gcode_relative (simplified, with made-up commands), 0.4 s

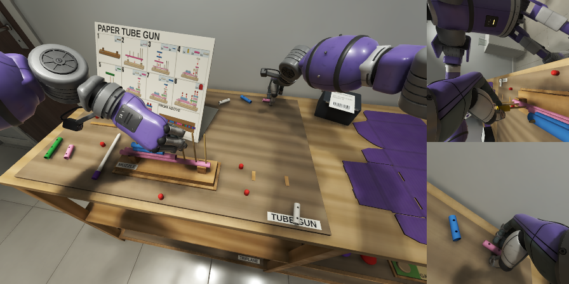R 678 -401 23, 0 0 -100, 90 -44 0, 27, tips 15 26 124, 24 68 125, 6 68 125, -10 40 66. L 436 -11 143, 25 -63 -74, 91 41 -4, 2, tips 15 -34 125, 16 -57 126, 7 -44 68, -10 -42 60. Base. Head -15 49. Camera 179 -20 426, 63 -17 -75, -26 -97 0

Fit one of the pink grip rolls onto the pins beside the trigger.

T1 G91 G1 X0.0 Y0.0 Z0.0 A0.0 B0.0 C0.0 S27.5
T2 G91 G1 X0.5 Y-0.2 Z-6.8 A0.0 B0.0 C0.0 S0.0
